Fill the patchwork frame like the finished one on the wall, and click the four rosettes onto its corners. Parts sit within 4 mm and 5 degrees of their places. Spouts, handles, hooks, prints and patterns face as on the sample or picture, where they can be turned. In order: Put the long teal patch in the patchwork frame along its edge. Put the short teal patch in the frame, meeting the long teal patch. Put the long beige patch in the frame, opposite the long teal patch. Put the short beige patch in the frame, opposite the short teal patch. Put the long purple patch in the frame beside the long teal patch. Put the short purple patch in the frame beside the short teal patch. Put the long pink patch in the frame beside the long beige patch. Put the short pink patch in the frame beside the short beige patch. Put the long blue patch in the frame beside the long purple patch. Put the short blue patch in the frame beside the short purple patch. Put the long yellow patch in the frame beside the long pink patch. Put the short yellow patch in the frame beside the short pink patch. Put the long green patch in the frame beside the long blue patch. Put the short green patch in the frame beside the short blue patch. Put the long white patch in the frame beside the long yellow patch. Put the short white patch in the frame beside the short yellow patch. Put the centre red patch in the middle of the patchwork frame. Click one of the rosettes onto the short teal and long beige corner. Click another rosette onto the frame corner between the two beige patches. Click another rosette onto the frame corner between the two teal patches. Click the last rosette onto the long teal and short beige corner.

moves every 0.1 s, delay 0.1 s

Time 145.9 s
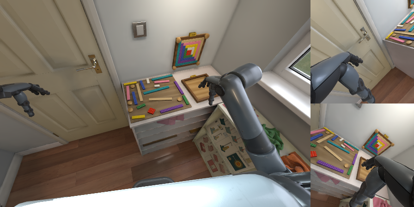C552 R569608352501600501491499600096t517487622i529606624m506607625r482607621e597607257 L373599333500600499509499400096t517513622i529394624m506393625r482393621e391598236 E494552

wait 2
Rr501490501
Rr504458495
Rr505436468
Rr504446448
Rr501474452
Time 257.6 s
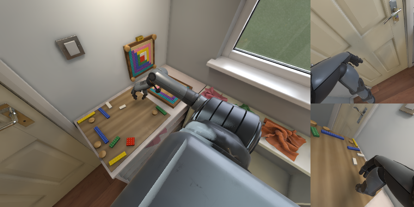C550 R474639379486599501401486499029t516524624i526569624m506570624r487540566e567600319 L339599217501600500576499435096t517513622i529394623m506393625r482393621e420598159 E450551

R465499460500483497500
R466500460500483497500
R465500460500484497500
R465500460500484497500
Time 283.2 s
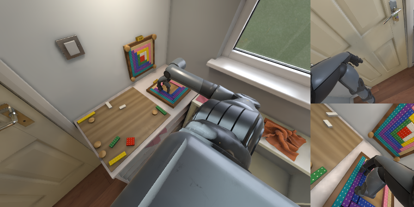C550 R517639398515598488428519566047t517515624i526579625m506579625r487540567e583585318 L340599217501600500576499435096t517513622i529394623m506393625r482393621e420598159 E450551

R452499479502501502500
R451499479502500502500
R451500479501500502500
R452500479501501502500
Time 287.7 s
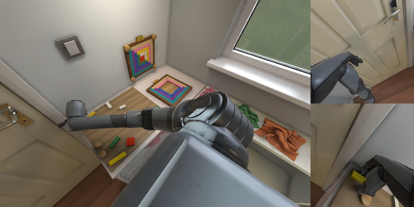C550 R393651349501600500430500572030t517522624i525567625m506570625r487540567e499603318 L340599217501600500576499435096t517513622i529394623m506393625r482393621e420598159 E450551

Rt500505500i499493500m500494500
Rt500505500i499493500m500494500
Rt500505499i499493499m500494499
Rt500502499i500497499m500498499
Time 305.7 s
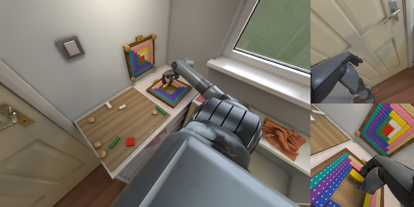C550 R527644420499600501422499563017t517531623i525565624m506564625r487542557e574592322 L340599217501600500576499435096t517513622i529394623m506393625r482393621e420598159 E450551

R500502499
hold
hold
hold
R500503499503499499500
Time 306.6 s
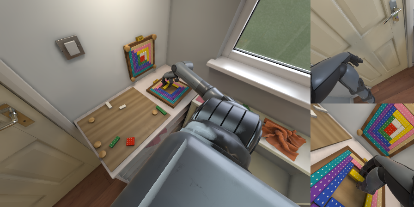C550 R527646420500600505421498561017t517531623i525565624m506564625r487542557e574593320 L340599217501600500576499435096t517513622i529394623m506393625r482393621e420598159 E450551

R500505500
R500506500
R500506500
R500505500
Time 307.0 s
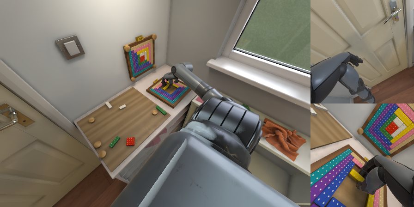C550 R528649420501600505421497562017t517531623i525565624m506564625r487542557e574594320 L340599217501600500576499435096t517513622i529394623m506393625r482393621e420598159 E450551

R500503500t500507498i500496499m500496498r500501500
Rt500502500i500499500m500498500r500501500
Rt500499500i500501500m500501500r500499500
Rt500499500i500502500m500501500r500499500
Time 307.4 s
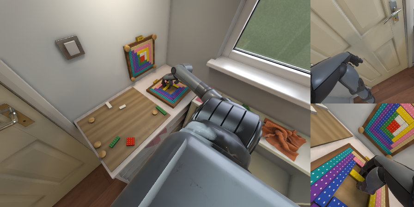C550 R528650420501600505421497562018t517530623i525565624m506564624r486543557e573594320 L340599217501600500576499435096t517513622i529394623m506393625r482393621e420598159 E450551

Rt500498500i500502500m500502500
Ri500502500m500502500
hold
Ri500499500
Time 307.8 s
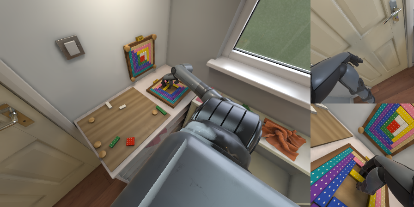C550 R528650420501600505421497562022t517529623i525568624m506566625r487542557e573594320 L340599217501600500576499435096t517513622i529394623m506393625r482393621e420598159 E450551

R500500500501500501500t500498500i500498500
R500498499504501506500
R501496499508503512500
R501495500509504514500t500499500m500501500r500499504
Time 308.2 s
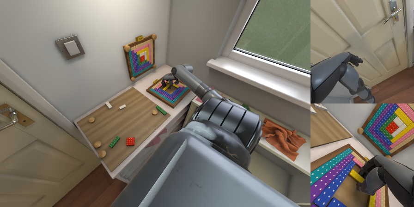C550 R527649420495599509422490562023t517527623i525566624m506567625r487542557e575596316 L340599217501600500576499435096t517513622i529394623m506393625r482393621e420598159 E450551

R499496501509504513500i500501500r500499505
R496498503506502508500t500499500r500498506
R494499506502501503500i500502500r500500506
R492499507r500500504
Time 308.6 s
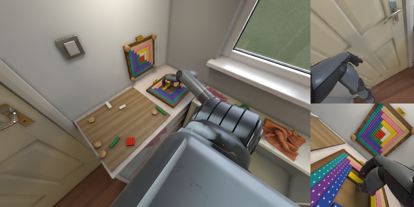C550 R526648421481596521428472563025t517526623i525567624m506568625r487540562e574600312 L340599217501600500576499435096t517513622i529394623m506393625r482393621e420598159 E450551

R492500507r500500503
R492500507
R493500506
R494500505
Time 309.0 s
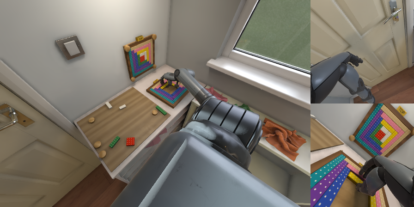C550 R523648424480596520428472564026t517526623i525568624m506568625r487540566e572599315 L340599217501600500576499435096t517513622i529394623m506393625r482393621e420598159 E450551

R496500503
R498499502
hold
R502500498
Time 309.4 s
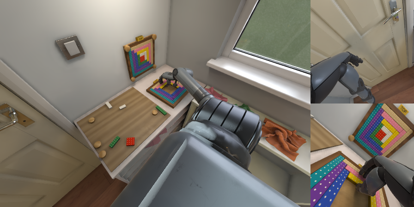C550 R521648425480596520428472564026t517525623i525568624m506568625r487540566e570599316 L340599217501600500576499435096t517513622i529394623m506393625r482393621e420598159 E450551

R504501497t500501500
R503500497
hold
hold
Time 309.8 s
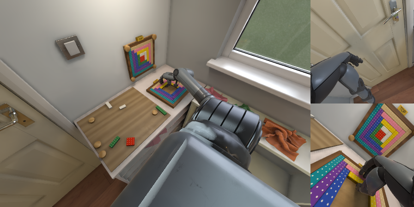C550 R522648425480596520428472564026t517525623i525568624m506568625r487540566e571599315 L340599217501600500576499435096t517513622i529394623m506393625r482393621e420598159 E450551

Rr500500501
R500499500
R500492499500502500500
R500485497499505499500
R499485489498511498500
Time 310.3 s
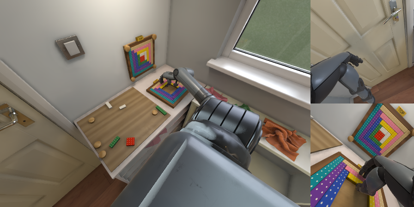C550 R522645424481596521430472565026t517526623i525568624m506568625r487540567e572599315 L340599217501600500576499435096t517513622i529394623m506393625r482393621e420598159 E450551

R497488482498516498500t500498500i500502501m500502500
R496492477498518498500
R496494476498518499500
R496496476497518499500
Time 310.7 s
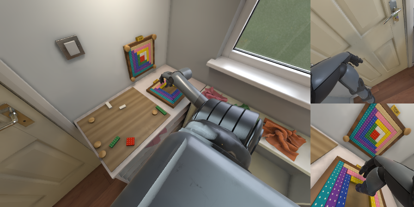C550 R521640415489597521449476583029t517524624i526570625m506570625r487540567e573606303 L340599217501600500576499435096t517513622i529394623m506393625r482393621e420598159 E450551

R496497477497519498500
R496498477497519498500
R496498477497518499500
R496499477497518499500
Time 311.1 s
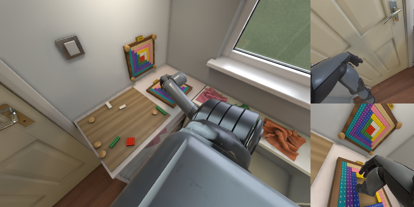C550 R520639404496598519474481595030t517524624i526570625m506570625r487540567e565613293 L340599217501600500576499435096t517513622i529394623m506393625r482393621e420598159 E450551

R497500476497518499500
R497500477496518499500
R497500477496519499500
R497500476496519500500e488505489
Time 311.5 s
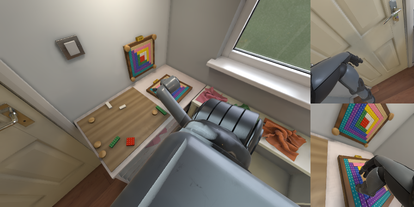C550 R519639394501599514501486599030t517524624i526570625m506570625r487540567e556618285 L340599217501600500576499435096t517513622i529394623m506393625r482393621e420598159 E450551

R497501476496518500500e495502492
R498501476497518500500e500500496
R498501476497518500500e499501497
R498500477496518500500e501500500
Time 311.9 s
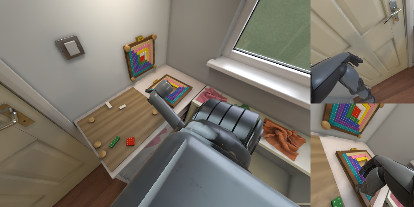C550 R518639384503599510525489596030t517524624i526570625m506570625r487540567e555619282 L340599217501600500576499435096t517513622i529394623m506393625r482393621e420598159 E450551

R497501477496518501500e498500501
R497502477496518501500e500500501
R498502476497518501500e498501501
R498503477497518502500e499500501
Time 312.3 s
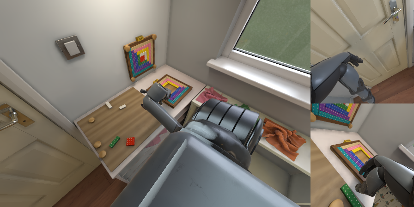C550 R516640373503600504554495584030t517524624i526570625m506570625r487540567e554619282 L340599217501600500576499435096t517513622i529394623m506393625r482393621e420598159 E450551

R498505478497518502500e495501499
R498507482497516501500e490503496
R498509486497512501500e489504494
R499507493498507501500
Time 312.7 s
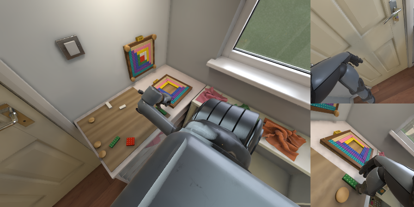C550 R515643364501600500572499569030t517524624i526570625m506570625r487540567e551620280 L340599217501600500576499435096t517513622i529394623m506393625r482393621e420598159 E450551

R500504498
hold
hold
hold
R500501500
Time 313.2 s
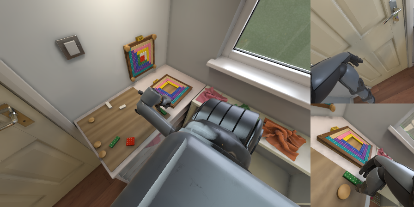C550 R515644364500600499574500568030t517524624i526570625m506570625r487540567e550620279 L340599217501600500576499435096t517513622i529394623m506393625r482393621e420598159 E450551

hold
hold
hold
R500505501e504499502
R500511502e508498503
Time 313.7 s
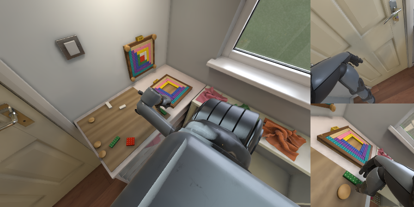C550 R515644364500600499574500568030t517524624i526570625m506570625r487540567e551620280 L340599217501600500576499435096t517513622i529394623m506393625r482393621e420598159 E450551

R500513501e509497503
R500512500e508497502
R500509500e505499501
R500506500t500503500i500495500m500497500
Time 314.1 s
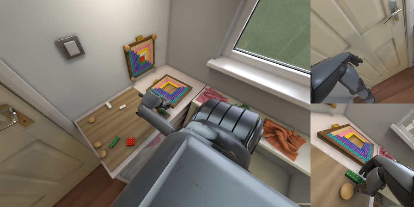C550 R515650364501600499574500568030t517524624i526570625m506570625r487540567e554619281 L340599217501600500576499435096t517513622i529394623m506393625r482393621e420598159 E450551

R500504500t500505500i499493500m500494500
Rt500505500
Rt500505500i499493499m500494499
Rt500504500i500498499m500494500
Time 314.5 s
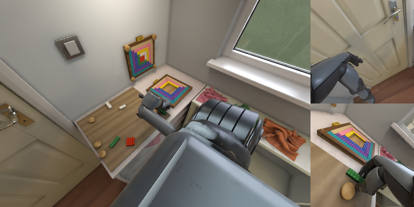C550 R515651364501600500574500568020t517528624i525565625m506565625r487540567e554619281 L340599217501600500576499435096t517513622i529394623m506393625r482393621e420598159 E450551

Rt500500499i500497499m500499500
Rt501505499i500497499m500499499r500500499
Rt501509498i500494499m500497498r500500497
Rt501512498m500495498
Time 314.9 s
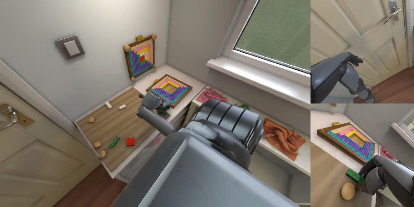C550 R515651364500600499574500568019t517528623i525563625m506563625r487540567e554619280 L340599217501600500576499435096t517513622i529394623m506393625r482393621e420598159 E450551

R500499500t501511497r500500497
R500491500t501511497i499493498m500494498r500500497
R501482502r500500497
R504474512500499500500r500500497
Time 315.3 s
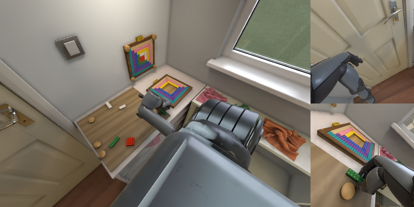C550 R515650364500600499574500568017t517529623i525563625m506563625r487540563e554619281 L340599217501600500576499435096t517513622i529394623m506393625r482393621e420598159 E450551

R508472524500498500500
R513479537500497500500m500495498r500500497
R516488546500497500500e502494533
R517495550500497500500e503492534
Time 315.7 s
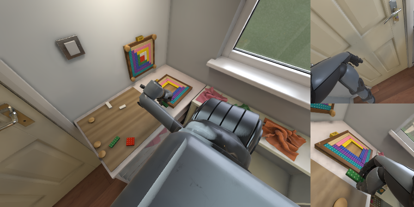C550 R518639374500600499572500570017t517529623i525563625m506562625r487540560e553619289 L340599217501600500576499435096t517513622i529394623m506393625r482393621e420598160 E450551

R517498551500497500500r500501498
R517500550500497500500
R517502549501497500500
R516507546501497500500r500502499
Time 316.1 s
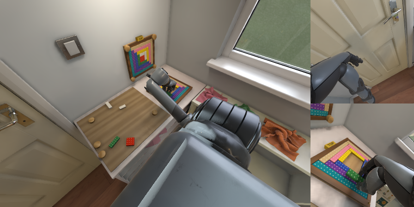C550 R526638395500600498569501573017t517529623i525563625m506562625r487541557e553615303 L340599217501600500576499435096t517513622i529394623m506393625r482393621e420598159 E450551

R514511540501497500500
R509514525
R504515510e502497504
R501511502
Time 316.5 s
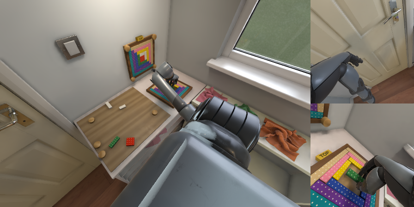C550 R532642412500600498566501575017t517529623i525563625m506562625r486543556e552611312 L340599217501600500576499435096t517513622i529394623m506393625r482393621e420598159 E450551

R500506500
R500503499
hold
hold
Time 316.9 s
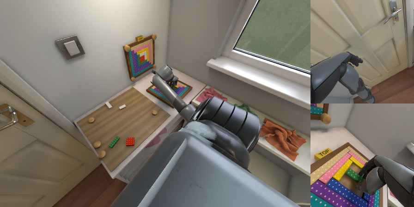C550 R532645412500600499566501575017t517529623i525563625m506562625r486543556e553611312 L340599217501600500576499435096t517513622i529394623m506393625r482393621e420598159 E450551

hold
R499503500501500501500
R499507500
R500508500501500500500
R501507500
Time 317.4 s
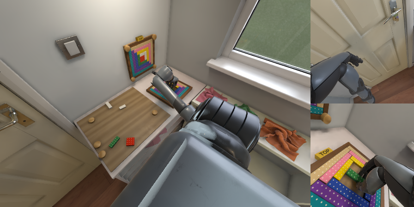C550 R532647413499600500566500575017t517529623i525563625m506562625r486543556e553612311 L340599217501600500576499435096t517513622i529394623m506393625r482393621e420598159 E450551

R500507500
R500507499
R500505499
R500503500t501508498i500495499m500496499
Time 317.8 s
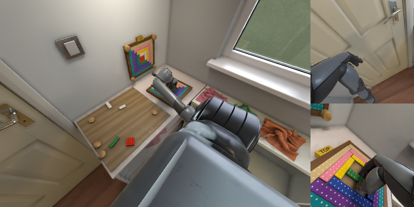C550 R532650412500600501566500575017t517529623i525563625m506562625r486543556e553612311 L340599217501600500576499435096t517513622i529394623m506393625r482393621e420598159 E450551

Rt500503500i500498500m500499500
Rt500499500i500501500m500501500
Rt500499500i500501500m500501500
R500501500t500498500i500502500m500502500
Rt500498500i500503500m500503500
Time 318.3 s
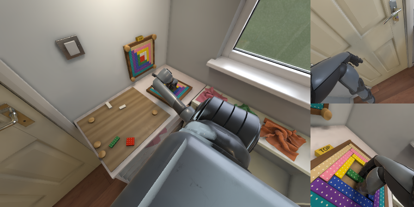C550 R532650412500600501566500575020t516527624i525564625m506564625r486543556e552612311 L340599217501600500576499435096t517513622i529394623m506393625r482393621e420598159 E450551

Rt500497500i500504500m500503500
hold
Rt500500499i500504500
Rt500501500
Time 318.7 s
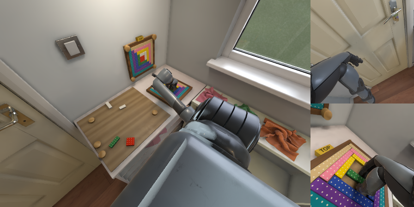C550 R532650412500600501566500575026t516524624i525566625m506567625r486543556e552612311 L340599217501600500576499435096t517513622i529394623m506393625r482393621e420598159 E450551

R500500500499500501500
R500498502495500504500i500502500
R499496504490501507500
R498495506488501509500m500501500r500499502
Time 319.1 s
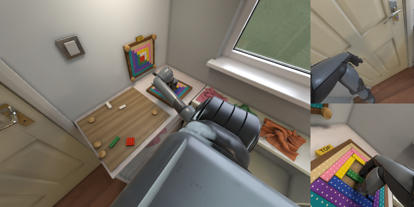C550 R532650413494600493566509575026t516525624i526569625m506567625r486543556e551611314 L340599217501600500576499435096t517513622i529394623m506393625r482393621e420598159 E450551

R497495505488500509500r500499505
R497497501493500505500i500499500r500499505
R497498498r500499505
R495499494r500499505
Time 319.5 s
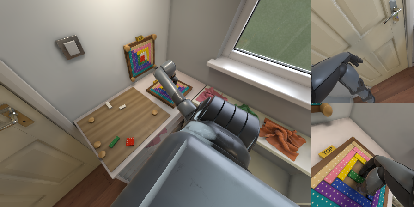C550 R530648413485597483565523573026t516525624i525569625m506568625r487541561e548609318 L340599217501600500576499435096t517513622i529394623m506393625r482393621e420598159 E450551

R494500492500500500500r500499505
R493500491
R492500492
R494500493
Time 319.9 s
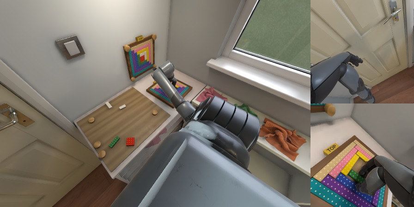C550 R527648410485597483565523573026t516525624i525568625m506568625r487540566e548611315 L340599217501600500576499435096t517513622i529394623m506393625r482393621e420598159 E450551

R496500495
hold
hold
R501501501i500498499m500498499
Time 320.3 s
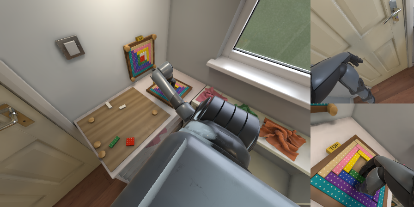C550 R526648409485597483565523573028t516525624i526570625m506569625r487540566e547611315 L340599217501600500576499435096t517513622i529394623m506393625r482393621e420598159 E450551

R503500503
R503500503
hold
hold
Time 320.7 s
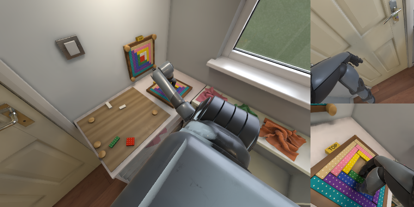C550 R527648410485597482565523573026t516525624i525568624m506568624r487540566e547611315 L340599217501600500576499435096t517513622i529394623m506393625r482393621e420598159 E450551

hold
R499490498500499500500
R496481495500496500500
R487481484501490499500e509502493
R478485473501485499500t500499500i500502501m500502501
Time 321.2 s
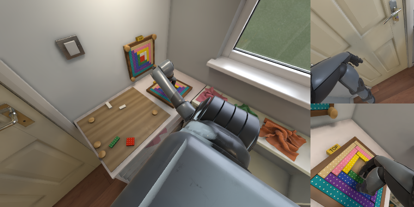C550 R526643408486597482561522576026t516525624i525568624m506568624r487540566e549611314 L340599217501600500576499435096t517513622i529394623m506393625r482393621e420598159 E450551

R472490465501482499500
R470494464502481499500m500502500
R470498463502481499500
R470499463502481500500
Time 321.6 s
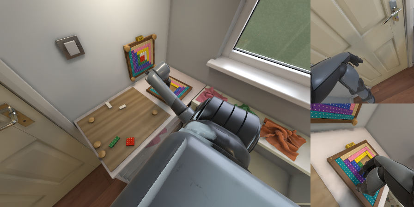C550 R513639394493598483539519590028t516524624i526570625m506569625r487540566e553614305 L340599217501600500576499435096t517513622i529394623m506393625r482393621e420598159 E450551

R470500463502482500500e511503482
R471500463502482500500
R471500463501481500500
R471500463501481500500
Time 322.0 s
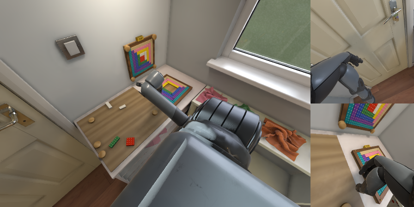C550 R500639378499599485513515598029t516524624i526570625m506570624r487540566e557616297 L340599217501600500576499435096t517513622i529394623m506393625r482393621e420598159 E450551

R471500464502482500500
R470500463502482501500
R470500463502482501500e507498494
R471500463502481501500
